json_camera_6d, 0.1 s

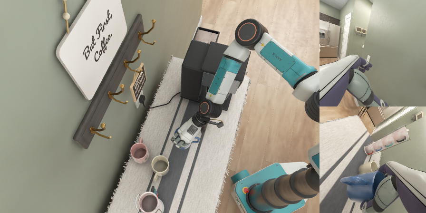R 109 143 1187, -27 22 94, -53 78 -34, 74, tips 14 3 123, 22 95 122, 4 90 123, -12 89 120, -28 89 104. L 149 330 612, -72 -12 68, 59 -62 52, 93, tips 15 10 122, 21 -103 119, 4 -105 123, -13 -106 119, -28 -101 98. Camera 1292, -5 -42 -90
{"right": {"position": [0.109, 0.143, 1.187], "rotation": [0.803, 0.588, 0.095, -0.530, 0.779, -0.335], "gripper": 0.074, "thumb": [0.014, 0.003, 0.123], "index": [0.022, 0.095, 0.122], "middle": [0.004, 0.090, 0.123], "ring": [-0.012, 0.089, 0.120], "little": [-0.028, 0.089, 0.104]}, "left": {"position": [0.149, 0.330, 0.612], "rotation": [-0.365, -0.774, -0.518, 0.588, -0.622, 0.517], "gripper": 0.093, "thumb": [0.015, 0.010, 0.122], "index": [0.021, -0.103, 0.119], "middle": [0.004, -0.105, 0.123], "ring": [-0.013, -0.106, 0.119], "little": [-0.028, -0.101, 0.098]}}

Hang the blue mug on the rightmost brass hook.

{"right": {"position": [0.109, 0.144, 1.187], "rotation": [0.803, 0.588, 0.095, -0.530, 0.779, -0.335], "gripper": 0.059, "thumb": [0.016, 0.050, 0.111], "index": [0.021, 0.081, 0.124], "middle": [0.004, 0.069, 0.120], "ring": [-0.012, 0.089, 0.120], "little": [-0.028, 0.089, 0.104]}, "left": {"position": [0.148, 0.331, 0.612], "rotation": [-0.364, -0.774, -0.518, 0.588, -0.622, 0.517], "gripper": 0.093, "thumb": [0.015, 0.010, 0.122], "index": [0.021, -0.103, 0.119], "middle": [0.004, -0.105, 0.123], "ring": [-0.013, -0.106, 0.119], "little": [-0.028, -0.101, 0.098]}}
